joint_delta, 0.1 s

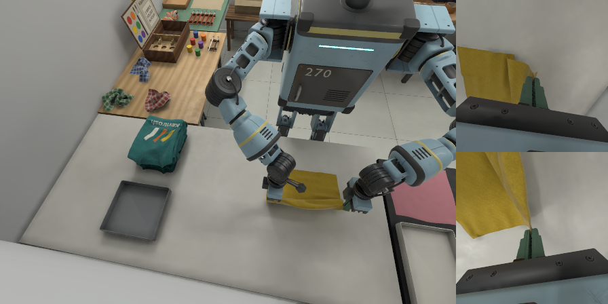R joints 101 26 -118 85 -93 60 -28, 519 -158 906, 12 -1 -99, 99 -1 12, 3. L joints 95 25 -108 85 82 -66 -25, 507 124 907, 11 -1 -99, 99 2 11, 3. Torso joints 512. Base. Camera 837 -239 1741, -50 -13 -86, -19 98 -3

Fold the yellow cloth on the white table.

R497509481541440471559503 L501506470540450531556503 B500500500
